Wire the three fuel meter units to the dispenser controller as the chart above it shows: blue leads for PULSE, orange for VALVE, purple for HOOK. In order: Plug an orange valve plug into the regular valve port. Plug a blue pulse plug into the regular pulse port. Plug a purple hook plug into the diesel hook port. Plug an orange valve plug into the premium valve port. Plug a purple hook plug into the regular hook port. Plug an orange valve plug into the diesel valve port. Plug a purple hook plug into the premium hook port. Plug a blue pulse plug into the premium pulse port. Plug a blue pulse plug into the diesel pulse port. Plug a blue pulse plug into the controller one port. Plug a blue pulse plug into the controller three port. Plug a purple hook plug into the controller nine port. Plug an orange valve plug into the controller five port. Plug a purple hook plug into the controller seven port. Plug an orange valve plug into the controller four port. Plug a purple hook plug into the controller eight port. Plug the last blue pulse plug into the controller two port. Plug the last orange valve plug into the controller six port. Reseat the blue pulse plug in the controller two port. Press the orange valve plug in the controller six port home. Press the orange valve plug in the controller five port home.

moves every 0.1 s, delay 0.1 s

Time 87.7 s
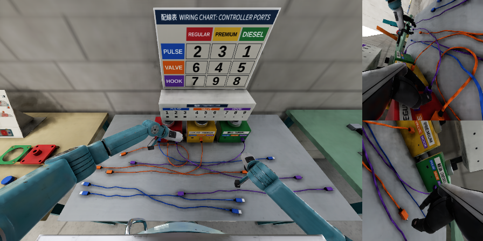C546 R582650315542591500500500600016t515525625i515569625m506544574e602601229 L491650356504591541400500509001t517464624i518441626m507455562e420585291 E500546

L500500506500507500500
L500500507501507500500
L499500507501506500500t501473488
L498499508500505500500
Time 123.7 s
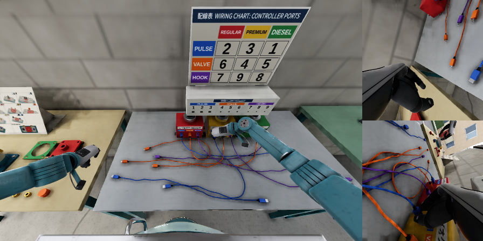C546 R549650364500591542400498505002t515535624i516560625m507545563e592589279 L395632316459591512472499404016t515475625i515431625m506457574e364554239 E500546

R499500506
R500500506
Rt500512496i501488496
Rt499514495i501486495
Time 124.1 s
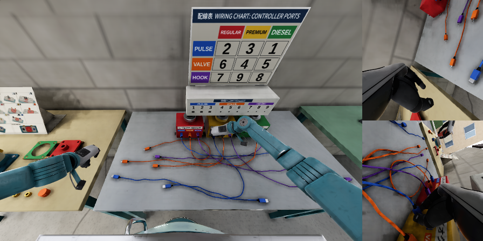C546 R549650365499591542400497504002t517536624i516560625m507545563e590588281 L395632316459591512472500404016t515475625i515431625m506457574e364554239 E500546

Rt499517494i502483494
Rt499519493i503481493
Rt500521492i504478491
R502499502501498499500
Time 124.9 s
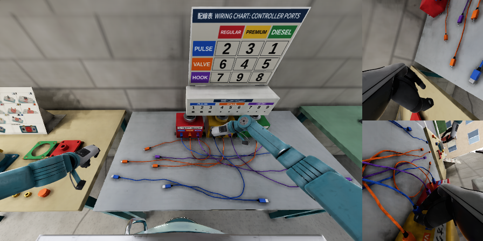C546 R549650364498590543400501494001t515536624i517560625m507545563e590587282 L395632316459591512472499404016t515475625i515431625m506457574e364554239 E500546

R500500499500496499500t501508498i500491497
Rt502507498i501493498
hold
hold
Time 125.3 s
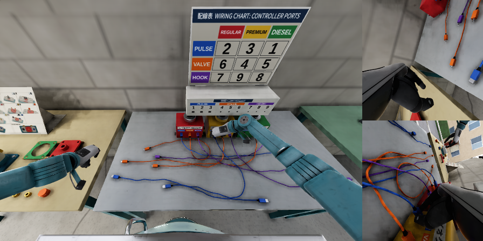C546 R549650364498590543400502491003t514535624i516560625m507545563e590587282 L395632316459591512472500404016t515475625i515431625m506457574e364554239 E500546

hold
hold
R501500500
hold
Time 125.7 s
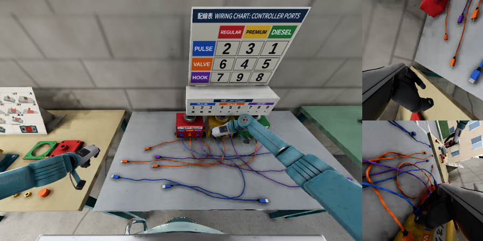C546 R550650364498590543400502491003t514535624i516560625m507545563e590587282 L395632316459591512472500404016t515475625i515431625m506457574e364554239 E500546

hold
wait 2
R500500499499504501500
R499500498498509503500
R498500497498511504500
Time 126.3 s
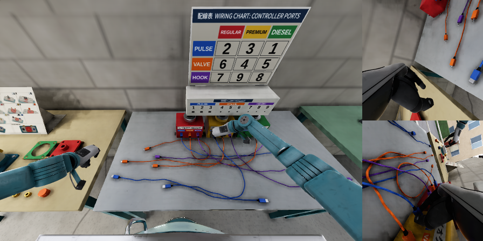C546 R550650364499591542400500497003t514535624i516560625m507545563e591588281 L395632316459591512472500404016t515475625i515431625m506457574e364554239 E500546

R498500498498510504500
R499501502498506503500
R499500505
R499499506
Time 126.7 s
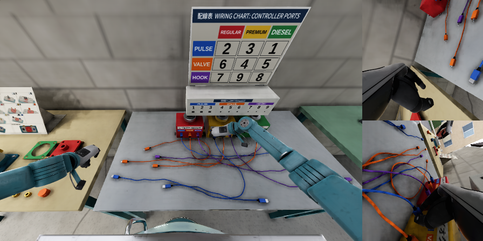C546 R549650364499592540400496507003t514535624i516560625m507545563e591589280 L395632316459591512472500404016t515475625i515431625m506457574e364554239 E500546

R500500506
hold
Rt502508498
Rt502510497i502490497
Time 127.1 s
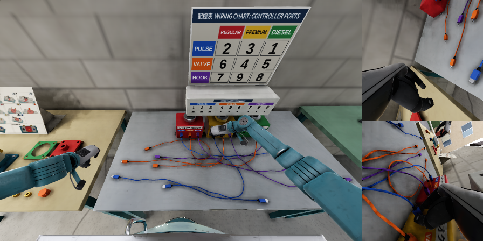C546 R549650365498592539400496506003t515535624i516560625m507545563e589588282 L395632316459591512472500404016t515475625i515431625m506457574e364554239 E500546

Rt502512496i502488496
Rt502514495i502487495
R501500503501498499500t502521492i503479492m500500501
R502500505501495499500t504527489i505474488
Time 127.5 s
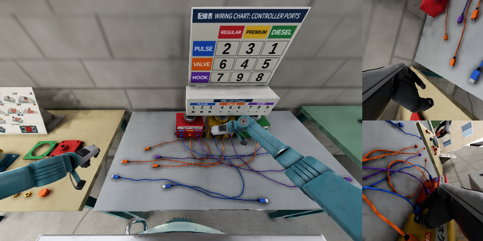C546 R549650366498592540400496505002t515536624i516560625m507545563e589588282 L395632316459591512472500404016t515475625i515431625m506457574e364554239 E500546

R502500506500493500500t503527488
R502500506500492500500i505473487
R502500507500493500500t503527488m500500499
R502500507500494500500
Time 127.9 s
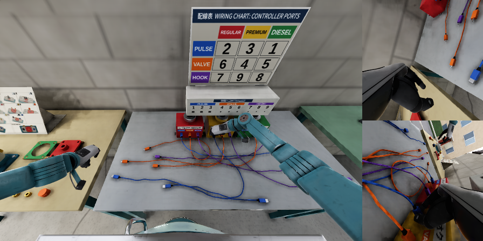C546 R549650367494592539400496494001t516537624i517560625m507545563e585586287 L395632316459591512472500404016t515475625i515431625m506457574e364554239 E500546

R502500508501494500500
R502500508501494500500
R502500509501494500500
R502501510501495500500
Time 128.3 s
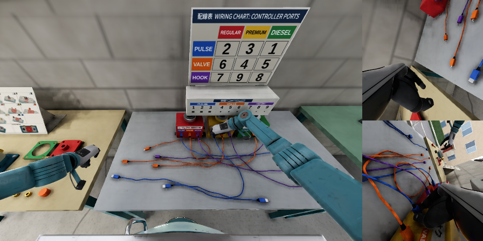C546 R550650368490592538401495485000t519537624i517561625m507545562e580582292 L395632317459591512472500404016t515475625i515431625m506457574e364555240 E500546

R502501511501496499500
R501501508500496499500e468473524
R500500504e472475520
R500500503501499500500e484485511
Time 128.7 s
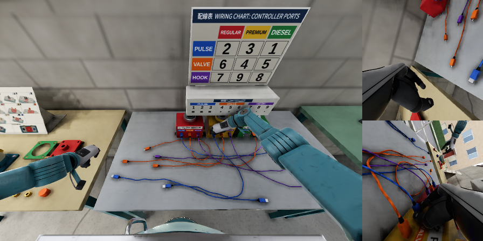C546 R550650370488592537402495479000t521539623i517562625m507545562e569573300 L395632317459591512472500404016t515475625i515431625m506457574e364554240 E500546

R500500503e495495503
Re499499500
hold
Rt498519492i502478491e503503498
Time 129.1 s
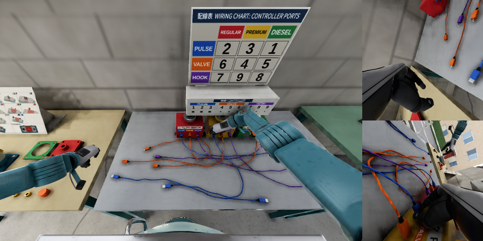C546 R550650370487592538402495479000t521539623i517562625m507545562e568572301 L395632316459591512472500404016t515475625i515431625m506457574e364554239 E500546

R501501503t499507498i500492498e518514488
R501500498t500499500i501500500e531525479
R500500497t500498500i501501500e525520482
R500501497t500498500i501501500e512510490
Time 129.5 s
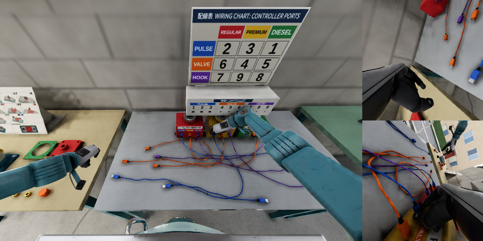C546 R549650369488592538402496479003t521537623i516564626m507545562e576579294 L395632316459591512472499404016t515475625i515431625m506457574e363554239 E500546

R500500496t500498500i501501500e506505495
R500498496t500492500i501505500m500499502e508504494
R501488493500500500500t497490501i500507500m500499506e521507487
R501478488500501500500t496491501i499504500
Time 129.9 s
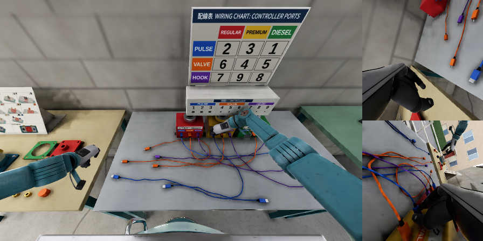C546 R550648367488592538402496479010t520531624i517568626m507544564e582581291 L395632316459591512472500404016t515475625i515431625m506457574e364554239 E500546

R503473481500507501500t496495501i499500500m499500506
R506476475499514503500t497498500i499498500m499500506
R510485470500517505500t498499500m499500505
R513493468500518505500m500500502
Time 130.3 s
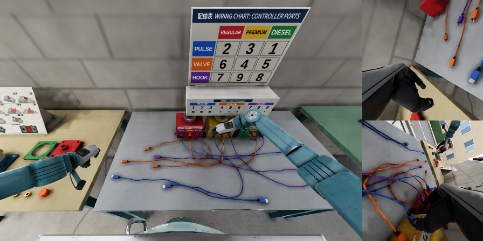C546 R553639356493591540400493499015t516526624i516569626m506544572e600586276 L395632316459591512472500404016t515475625i515431625m506457574e364555239 E500546

R515497467500518504500m500500502
R515498467501518504500
R515499467501519503500
R515500467501519502500
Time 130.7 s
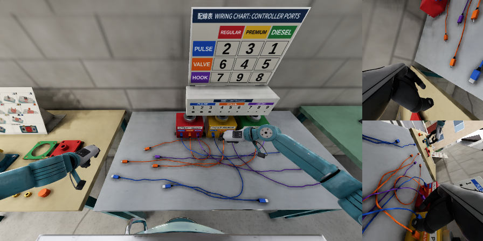C546 R559638344500591542403489523015t515526624i516569626m506544574e614585257 L395632316459591512472500404016t515475625i515431625m506457574e364554239 E500546

R514499467501519502500
R513499467501518502500
R513499468500518502500
R514500469500519501500
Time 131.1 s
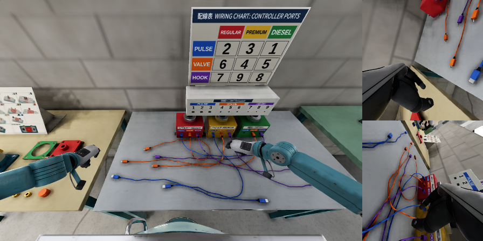C546 R566638328510591541415486551015t515526624i516569626m506544574e621581241 L395632316459591512472500404016t515475625i515431625m506457574e364554239 E500546

R514500470500519500500
R514501471500519499500
R514503472500519499500
R514504473499520498500
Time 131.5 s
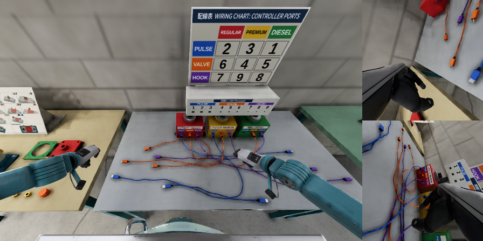C546 R572638317520590538430486570015t515526624i516569626m506544574e618585223 L395632316459591512472500404016t515475625i515431625m506457574e364554239 E500546

R514505476498520498500
R515507478498520498500
R514509480498519498500
R513509480498519497500
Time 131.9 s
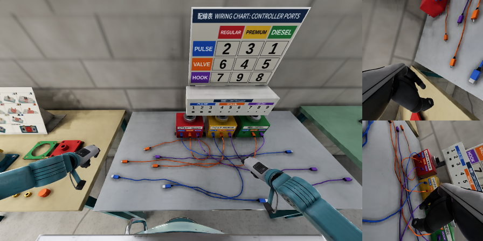C546 R578640307531591528452489587015t515526624i516569626m506544574e606592208 L395632316459591512472500404016t515475625i515431625m506457574e364555239 E500546

R512510479497519497500
R512511478497519498500
R512512476497519499500
R512512473497519499500
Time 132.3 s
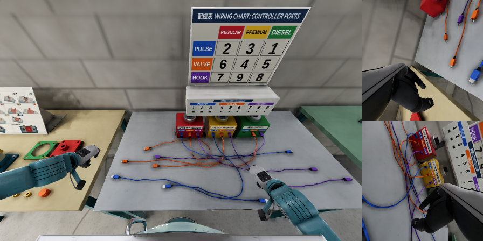C546 R585645295540591513482494598015t515526624i516569626m506544574e592597198 L395632316459591512472500404016t515475625i515431625m506457574e364555239 E500546

R512512470496518498500
R511511469496517499500
R510509474497513499500
R508508481498509499500
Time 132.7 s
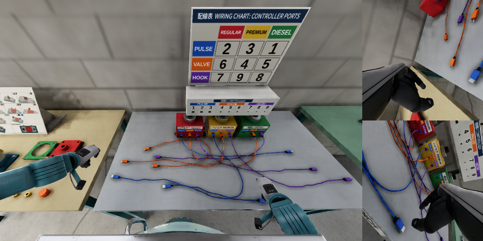C546 R589650283543590499503499600015t515526624i516569626m506544574e580597189 L395632316459591512472500404016t515475625i515431625m506457574e364555239 E500546

R504505490
hold
R500500500
R500500500
hold
R500506500t500501500i500498500
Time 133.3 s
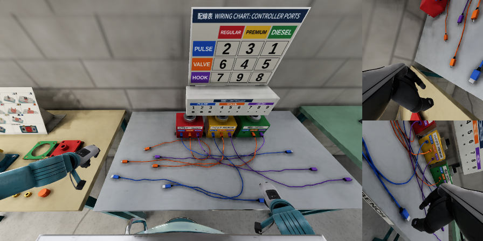C546 R590651281543590498505500600015t515526624i516569626m506544574e578596187 L395632316459591512472500404016t515475625i515431625m506457574e364555239 E500546

R501518501500500501500
R501526502
R501526502
R501519501t500505500i500494500
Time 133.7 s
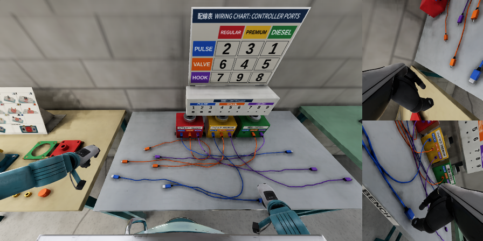C546 R590658282542591498505500600014t516526624i516567626m506544574e576598189 L395632316459591512472500404016t515475625i515431625m506457574e364555239 E500546

R500509500
R500503500t500505500i500494500
Rt499504500i500494500
R500501500t499504500i500494500
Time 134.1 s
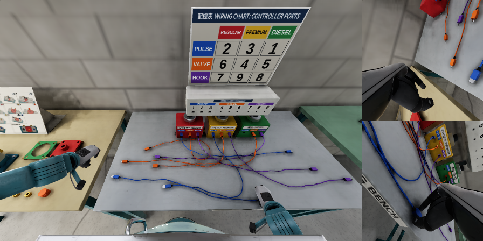C546 R590662282542591498505500600006t516531624i516561626m506544574e576599189 L395632316459591512472500404016t515475625i515431625m506457574e364555239 E500546

Rt500505500i501493500
Rt501509497i502490496m500500499
Rt502518493i503481492m500500497
Rt503526489i505474487
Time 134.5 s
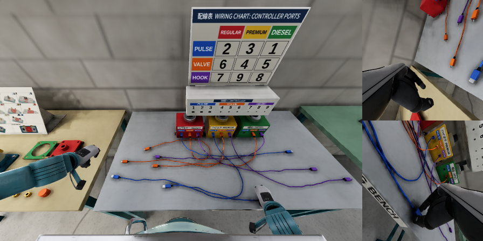C546 R590662282542591498505500600003t515533625i516558626m506544573e576599189 L395632316459591512472500404016t515475625i515431625m506457574e364555239 E500546

Ri505476488m500500497
R500498500t503526489i505475488m500500497
R500490501500497500500m500500497
R500480504500494500500t503526490m500500497
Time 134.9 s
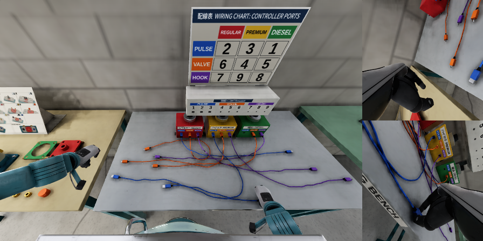C546 R590662282542591498505500600002t515534624i516557625m506544570e577598189 L395632316459591512472500404016t515475625i515431625m506457574e364555239 E500546

R498473513500489500500
R495471522500484500500m500500497
R489474530500482500500
R485478533500482500500
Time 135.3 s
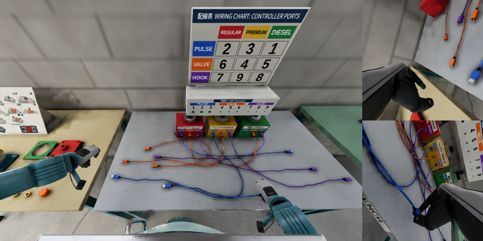C546 R588649291542591508483500599002t515534624i516557625m506544566e591596194 L395632316459591512472500404016t515475625i515431625m506457574e364555239 E500546

R483480531500482500500m500500497
R483482528499481501500
R483485525500481501500
R482488522500482501500
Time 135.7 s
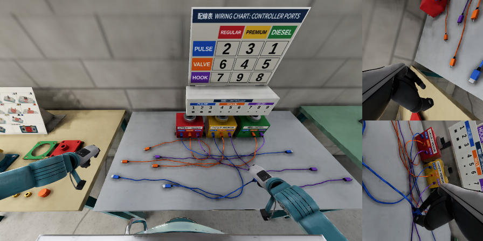C546 R582642302539591517460500592002t515534624i516557625m506544564e604594208 L395632316459591512472499404016t515475625i515431625m506457574e364555239 E500546

R480491519500482500500
R480492517500481500500
R480495513500481501500
R481497510500482501500
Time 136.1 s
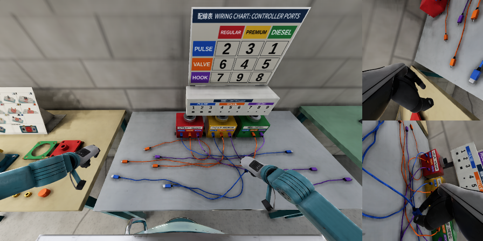C546 R573639310533591527437500578002t515534624i516557625m506544563e612591220 L395632316459591512472499404016t515475625i515431625m506457574e364555239 E500546

R481499511500482501500
R480500514500481500500
R480500519500481500500
R481501523500482501500
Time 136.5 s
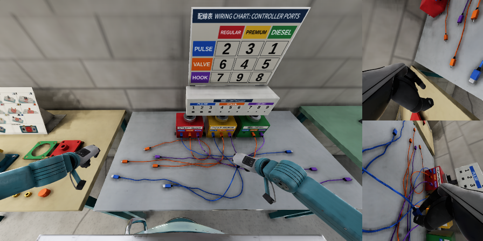C546 R564638316525591534418500558002t515534624i516557625m506544563e616588232 L395632316459591512472499404016t515475625i515431625m506457574e364555239 E500546

R481501525500482501500
R481501525500482500500
R481501525500485500500
R482501522500490501500
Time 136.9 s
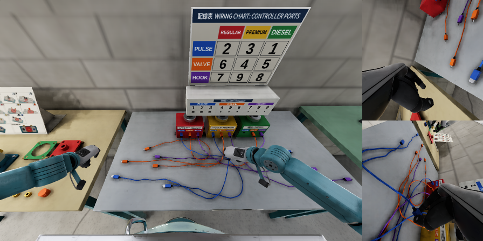C546 R556639327515591539406500535002t515534624i516557625m506544563e614588246 L395632316459591512472499404016t515475625i515431625m506457574e364555239 E500546

R489500513500495501500
R496500505
Rt504526489m500501499
hold
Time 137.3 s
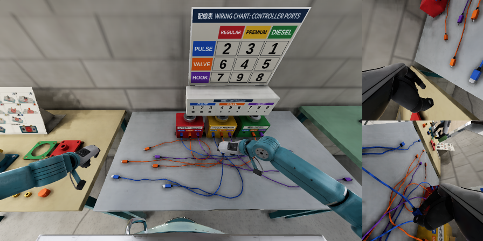C546 R552639332512591540404500528002t515534624i516557625m506544563e612590250 L395632316459591512472500404016t515475625i515431625m506457574e364555239 E500546

hold
hold
hold
hold
B500497500
